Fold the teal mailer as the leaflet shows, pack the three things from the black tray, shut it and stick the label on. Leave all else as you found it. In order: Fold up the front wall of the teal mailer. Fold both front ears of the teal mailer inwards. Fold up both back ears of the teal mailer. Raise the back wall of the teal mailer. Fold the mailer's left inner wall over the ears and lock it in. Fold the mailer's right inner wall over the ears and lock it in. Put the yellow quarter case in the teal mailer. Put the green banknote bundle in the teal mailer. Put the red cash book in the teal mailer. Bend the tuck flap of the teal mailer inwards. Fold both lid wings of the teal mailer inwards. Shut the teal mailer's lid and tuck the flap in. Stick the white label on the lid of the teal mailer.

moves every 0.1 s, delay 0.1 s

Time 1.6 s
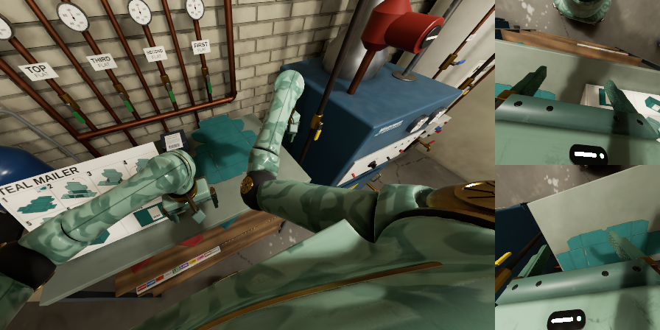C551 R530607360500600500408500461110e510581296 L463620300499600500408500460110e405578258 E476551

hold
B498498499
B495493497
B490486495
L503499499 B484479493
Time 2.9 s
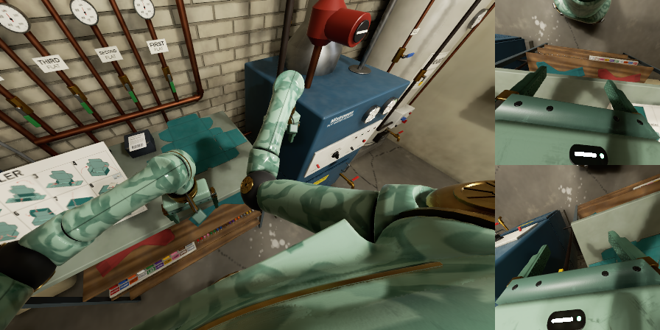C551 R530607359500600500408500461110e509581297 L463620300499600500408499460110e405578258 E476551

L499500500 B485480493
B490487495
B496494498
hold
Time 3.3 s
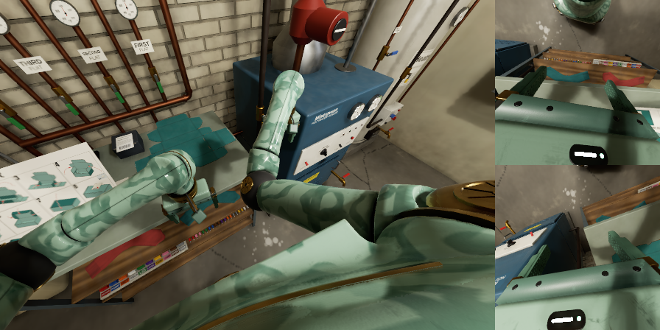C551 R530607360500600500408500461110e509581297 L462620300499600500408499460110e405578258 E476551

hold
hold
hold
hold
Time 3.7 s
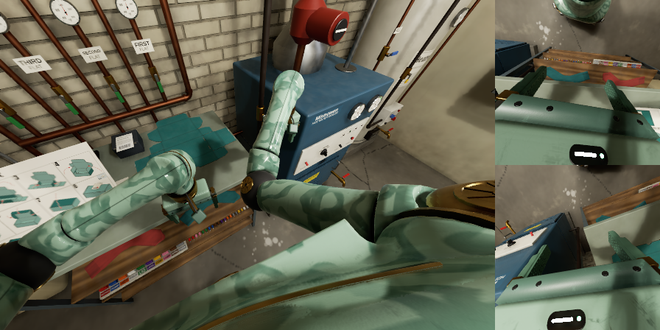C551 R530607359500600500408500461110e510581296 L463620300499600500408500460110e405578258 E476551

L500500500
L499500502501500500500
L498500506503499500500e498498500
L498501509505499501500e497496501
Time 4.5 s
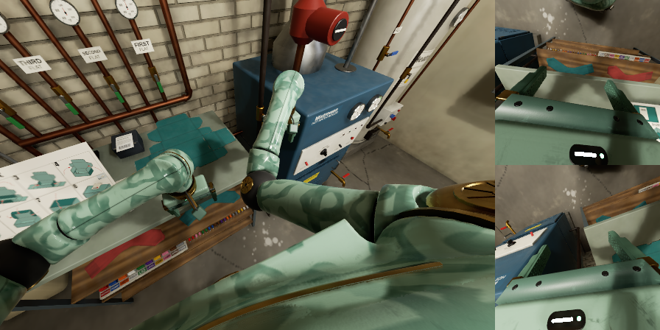C551 R530607359500600500408500461110e510581296 L461621307498599512409504458110e404576258 E476551

L492498530515501502500e493492501
L491496534518502502500e493492500
L490492537520504502500e492491499
L489487540522506503500e491490499
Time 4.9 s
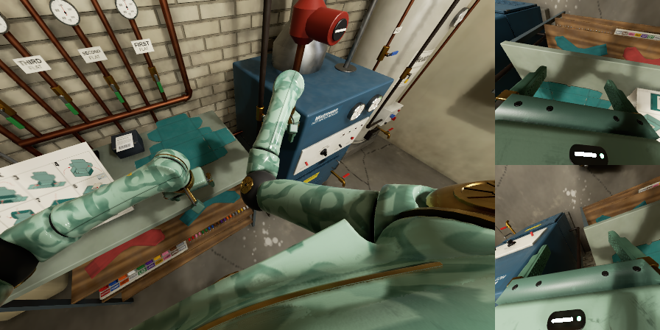C551 R530607359500600500408500461110e510581296 L457619323497592539408512463110e401572258 E476551

L489482543524509505500e491489500
L490477544526512507500e490488499
L493472543527515508500e490487499
L495467540528518511500e489487498
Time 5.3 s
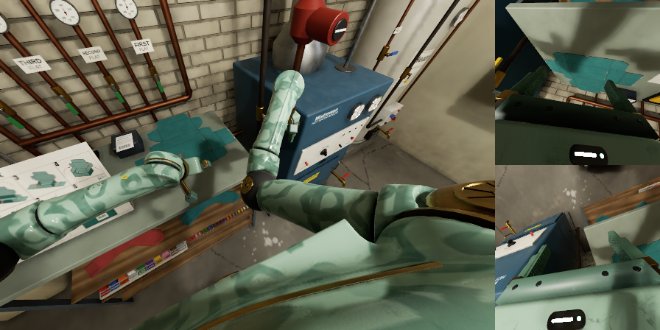C551 R530607359500600500408500461110e510581296 L452610342499572570402513485110e397566259 E476551

L499463535529522514500e489487497
L504461529529525517500e489486497
L508462521528527520500e489485496
L514465513527529523500e490486496
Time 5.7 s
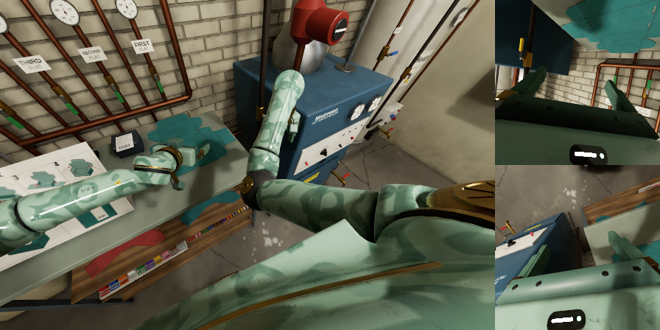C551 R530607359500600500408500461110e509581296 L454594355515539591403486522110e392560258 E476551

L518470503525531526500
L523477494523533528500
L527485485521535529500
L530494477519536530500e494484499
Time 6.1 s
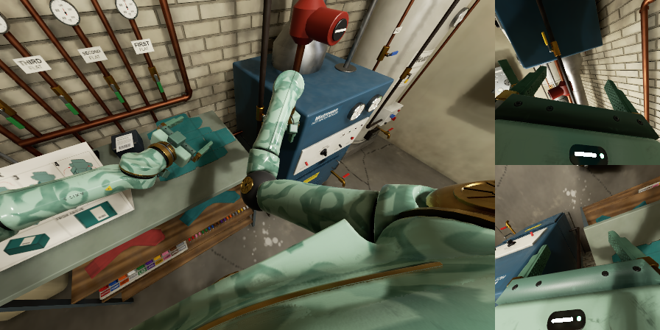C551 R530607359500600500408500461110e510581296 L462585354543521588431445547110e389555257 E476551

L528503470516536531500e495482500
L521513466513535531500
L512521465510533532500e496487499
L500528466508531534500
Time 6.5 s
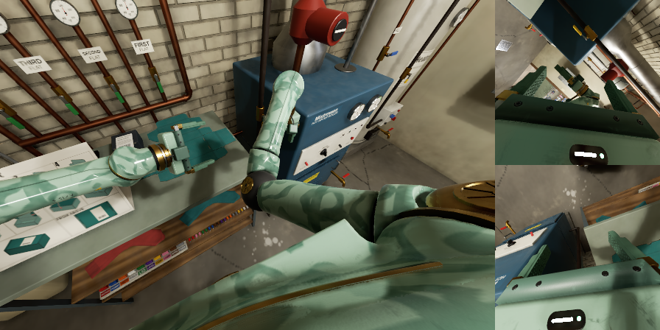C551 R530608359500600500408500461110e510581296 L472589340573535559501414550110e387547256 E476551

L487534468506529535500e497484500
L476534471503526534500e497486499
L467533476502522534500e497487498
L459530481501519534500e498487499
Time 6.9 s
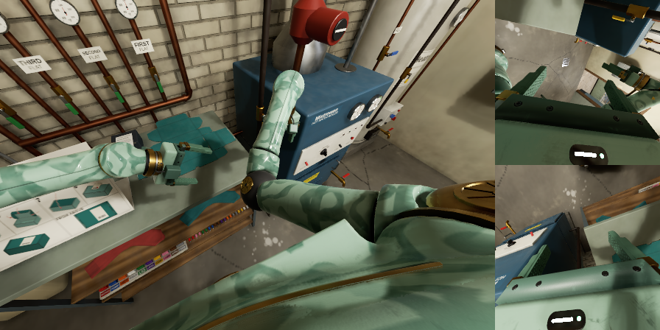C551 R530607359500600500408500461110e510581296 L463604327564569534560427532110e385541256 E476551

L454525484500517533500e499487500
L451520488499514531500e499487500
L450514491498511529500e499488499
L452509493498508526500e499490499
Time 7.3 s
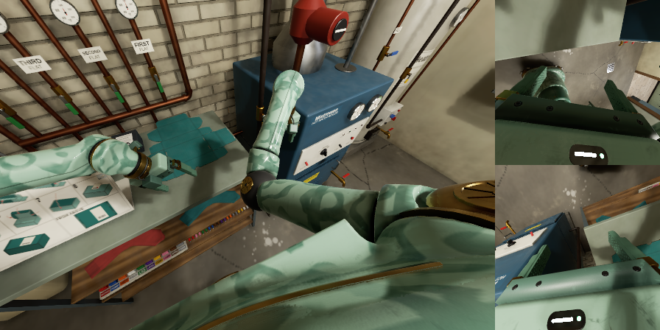C551 R530607359500600500408500461110e510581296 L444613322537590524589459517110e384537255 E476551

L455503496499506523500e500490500
L459501497498505521500e500492500
L465498498499504518500e500494500
L472497498499502514500e500495500
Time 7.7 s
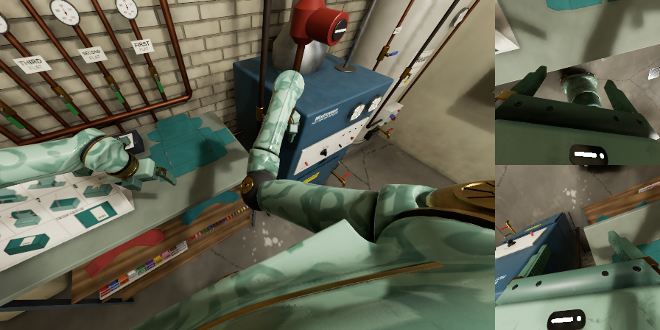C551 R531607359500600500408500461110e509581296 L424614321504598520599494508110e384532254 E476551

L478496499499501511500e501495501
L484497499499501509500e501497501
L491498499
L497499500500500502500
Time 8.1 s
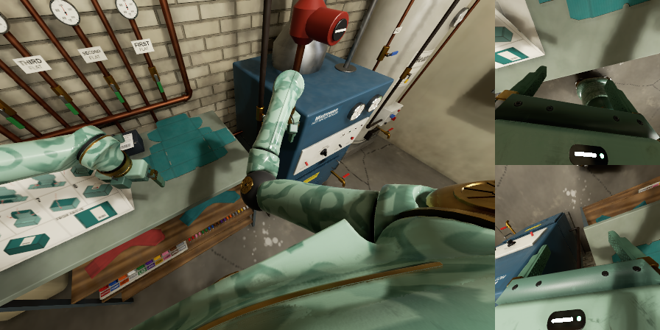C551 R530607359500600500408500461110e509581296 L416613320492598519600506507110e384531254 E476551

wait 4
L500499499
hold
hold
hold
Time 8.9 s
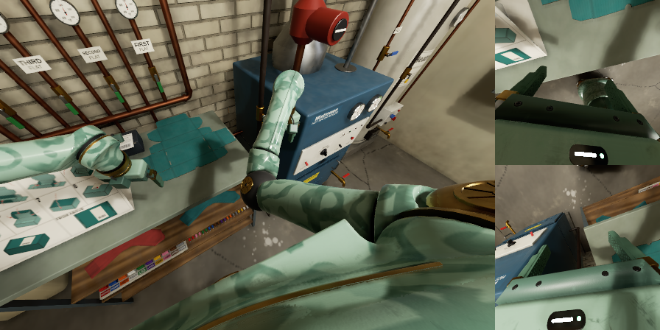C551 R530607359500600500408500461110e510581296 L416613320492598519599507507110e384531254 E476551

R502500499500499499500
R507501499500498496500
R515502498499496491500
R524502498497493486500
R533501497496490481500
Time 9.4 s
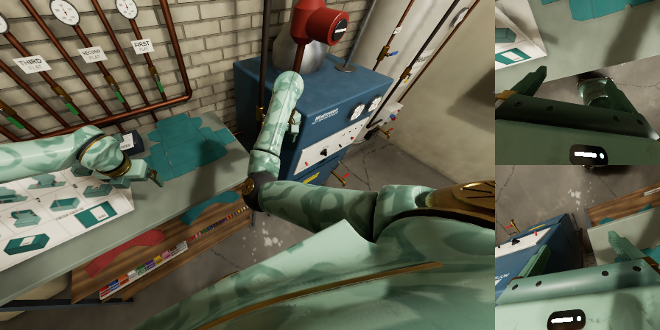C551 R534608359507600499410506458110e511582296 L416613320492598519599507507110e384531254 E476551

R541498497495487475500
R547493497493484470500
R551486497490481465500
R552477499486480460500
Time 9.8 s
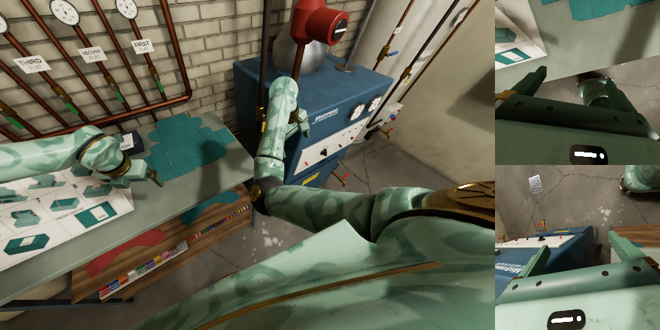C551 R554606358548587496431535437110e518590295 L416613320492598519599507507110e384531254 E476551

R549466502483478454500
R540456506479477450500
R525447511475477445500e535523488
R505439515474479438500e541523487
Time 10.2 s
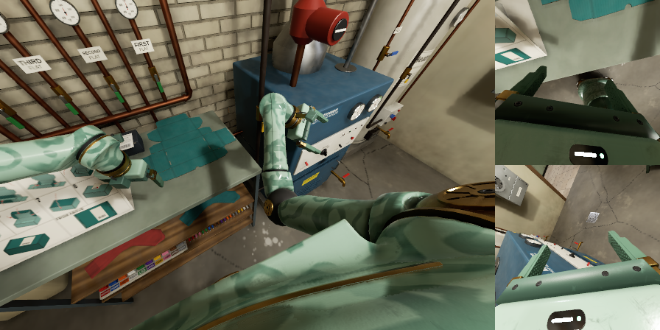C551 R572590359594535502487541410110e530599291 L416613320492598519599507507110e384531254 E476551

R482431517479483430500
R461424515493486427500
R447425506512485432500e559506504
R439436495523480438500e560498511
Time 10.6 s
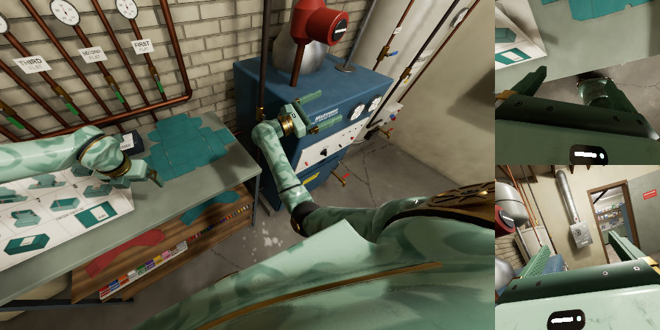C551 R562560366577441524534506406110e552605289 L416613321492598519599507507110e384531255 E476551

R431455486525475440500e561491514
R426481480521472440500e562484515
R428506477517469440500e562477515
R438527475512467439500e560469516
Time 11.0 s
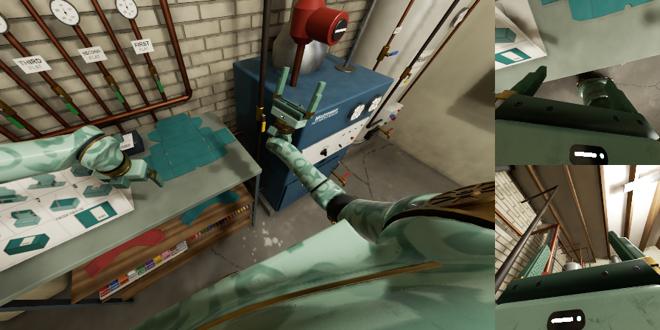C551 R535545361505401514564493423110e571601293 L416613320492598519599507507110e384531254 E476551

R448544472508467438500e555462517
R448555465509471439500e540460521
R439555455520477448500e513467528
R433546447533481464500e487475534
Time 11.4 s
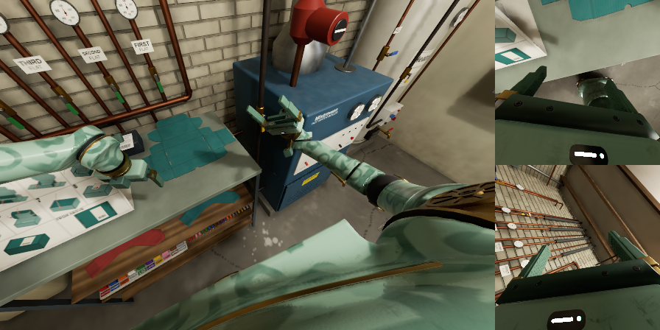C551 R507566346421443478559436451110e592585303 L416613321492598519599507507110e383531255 E476551

R436541445541481475500e475478536
R449540450543480481500e471476534
R464543459544480483500e472472532 L501499499
R477544470545479485500e473469529
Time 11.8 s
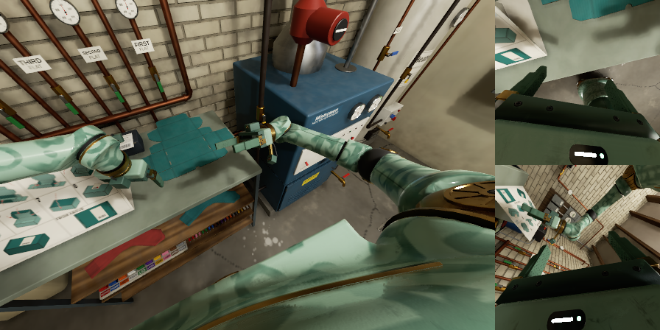C551 R482585324422499438554451432110e581575317 L416613320492598519599507507110e384531254 E476551

R488544483545479486500e475467526
R497542496544479487500e477465523
R505538509542479488500e480465519
R511532520540480489500e482464516
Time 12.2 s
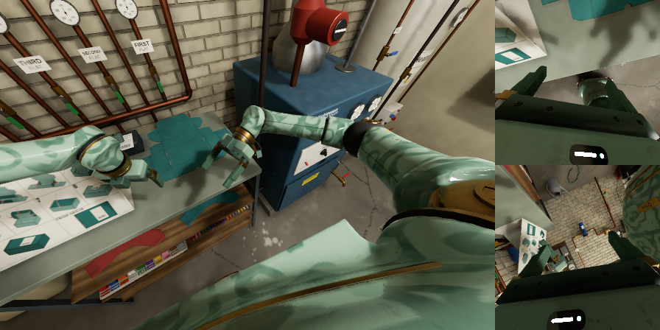C551 R478605319448556436570485430110e571561327 L416613320492598519599507507110e384531254 E476551

R514525528537481489500e484465513
R516518534534482489500e486466510
R516511536531483490500e487468508
R516505537528485491500e492471505
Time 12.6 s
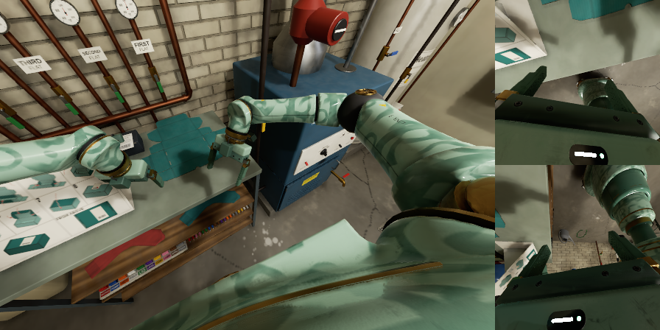C551 R483614330472587460585504448110e566550331 L416613320492598519599507507110e384531255 E476551

R515500536525487491500e491475504
R514497533521488492500e494477502
R512495528517490493500e496481501
R509494523514493494500e495486501
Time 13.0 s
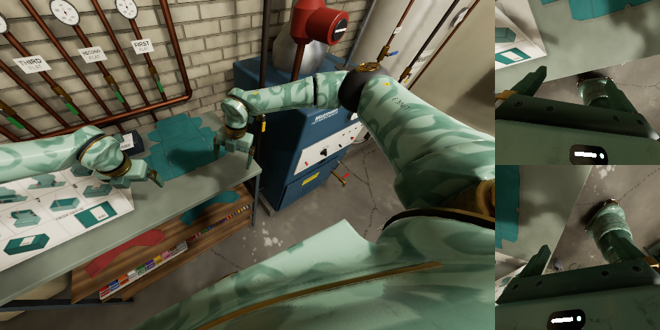C551 R491615348490599495596508472110e562537333 L416613320492598519599507507110e384531254 E476551

R507495517510495495500e498489500
R505496511507496497500e498491500
R503498505
R501499501
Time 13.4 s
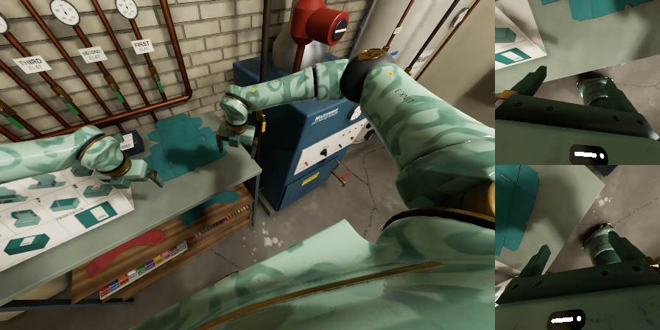C551 R494613354496600508598505481110e561533333 L416613320492598519599507507110e384531254 E476551

R500499500
hold
hold
hold
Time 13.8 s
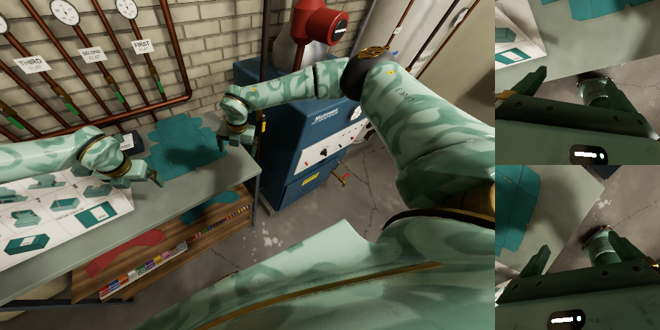C551 R494613355496600508598505480110e561533333 L416613320492598519599507507110e384531254 E476551

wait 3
R501499499
hold
R500499499
Re501502501 Le499502499
hold
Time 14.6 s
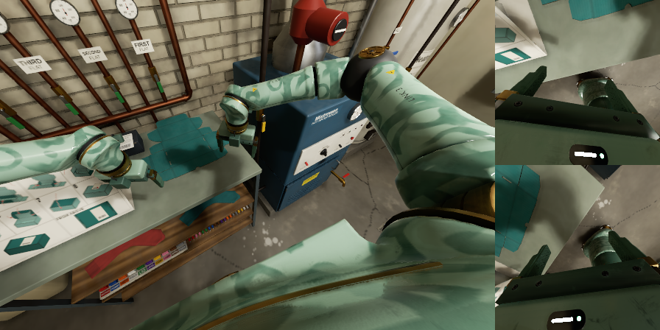C551 R494612354496600508598505480110e561533333 L416612320492598519599507507110e384530254 E476551

Re502503501 L500499499e499503499
Re502502501 Le499503499
R501499499
Re502504501 Le498504499
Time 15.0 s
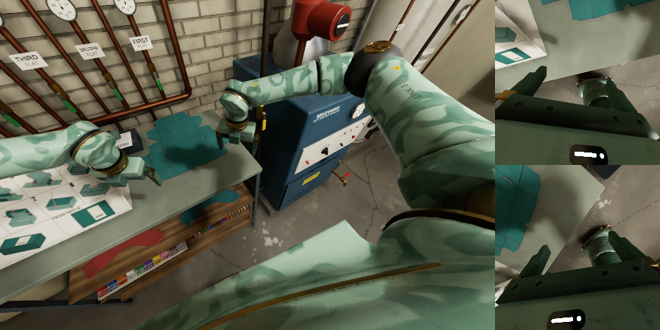C551 R494609354496600508598505480110e562531332 L416609319492598519599507507110e383529253 E476551

Re502506501 Le498504500
Re502507501 L500500500e497507500
Re502505501 Le498506499
Re502506501 L500499499e497506499
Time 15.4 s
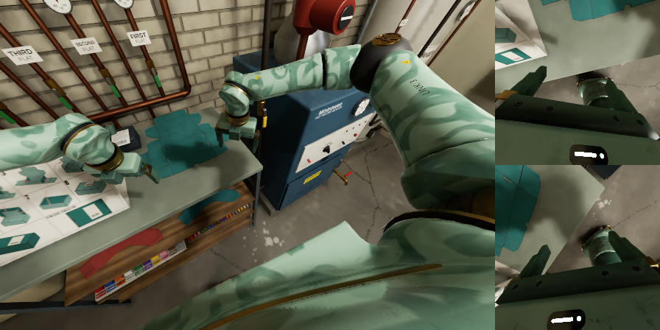C551 R495603353496600508598505480110e564528332 L417604319492598519599507507110e383526252 E476551

Re502507502 Le497506499
Re502508502 Le497508498
Re502507502 Le497508499
Re502508502 Le497507500
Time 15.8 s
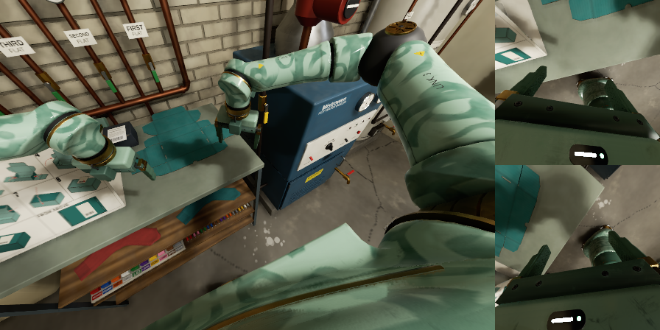C551 R495595351496600508598505480110e566523331 L418595317492598519599507507110e383521249 E476551

Re502509502 L501499499e497508499
Re502509502 Le497509499
Re502509502 Le497510499
R500499499e502509502 Le498509499
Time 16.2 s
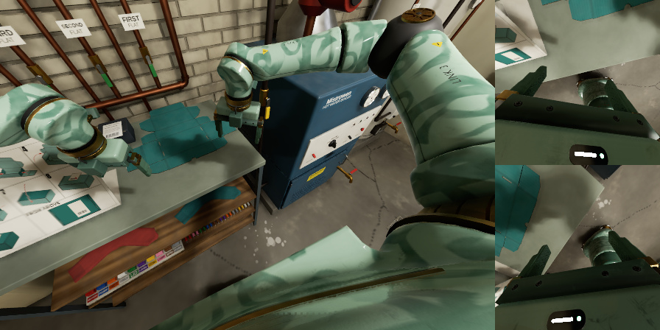C551 R496588349496600508598505480110e568519330 L419588315492598519599507507110e382517247 E476551

Re502509502 Le498509499
Re502511502 Le497511499
Re502511502 L500499500e498511500
Re502511502 Le498511500
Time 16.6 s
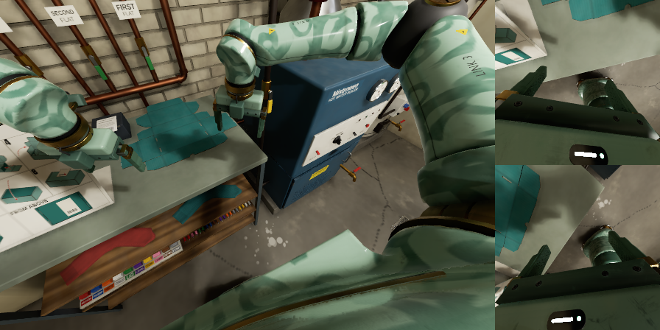C551 R498578346496600508598505480110e570514327 L420578312492598519599507507110e382512243 E476551

Re501511502 Le498512500
R501499500e501511502 Le498512500
Re501512502 Le498512500
Re501512502 Le498512500
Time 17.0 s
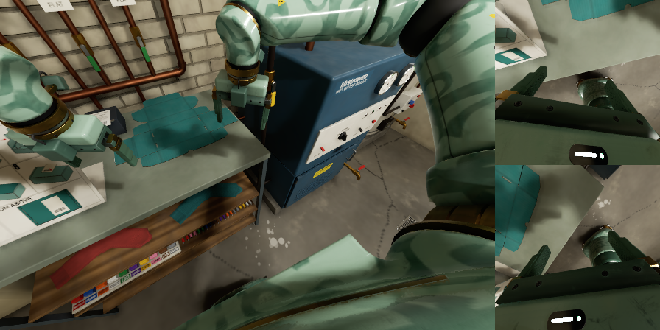C551 R499568342496600508598505480110e572509324 L421568308492598519599507507110e383507240 E476551

Re500512502 Le498512501
Re500512502 Le498512501
R500500499e500511502 Le498512501
Re500511502 Le499511501
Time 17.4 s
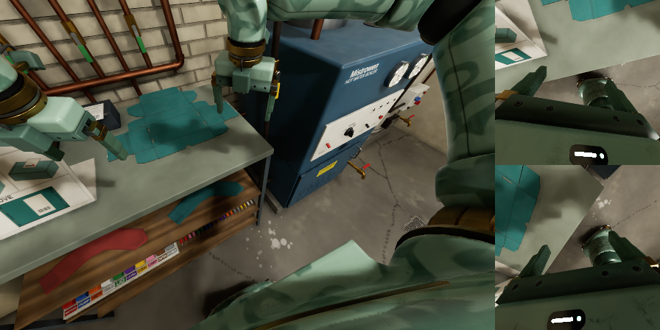C551 R501559338496600508598505480110e574504322 L423559304492598519600507507110e384502236 E476551

Re499512502 Le499512501
Re499512502 Le499513502
Re499512502 Le499513502
Re499512502 Le499513502
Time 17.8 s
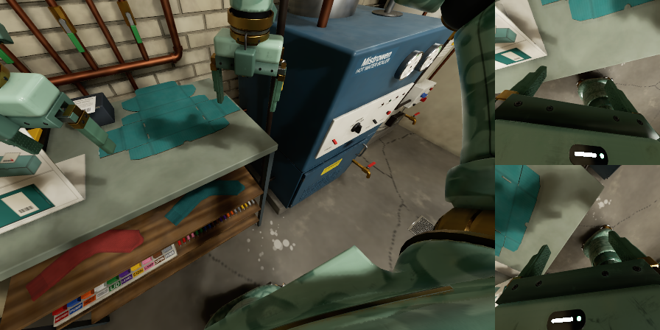C551 R503548333496600508598505480110e576499318 L425548299492598519599507507110e385498232 E476551

R501500499e499512503 Le499513502
Re499511502 Le499512502
Re498511502 Le500511502
Re497512502 Le500512503
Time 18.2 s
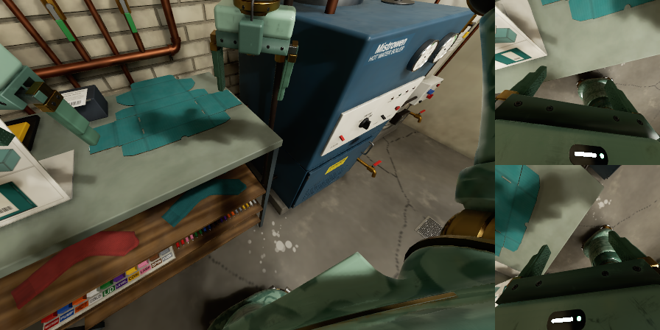C551 R505538329496600508598505480110e577495314 L427538295492598519599507507110e387494228 E476551

Re497512502 L500500500e500513503
Re497511502 Le500512503
Re497510502 Le501510503
Re497508501 Le501509502
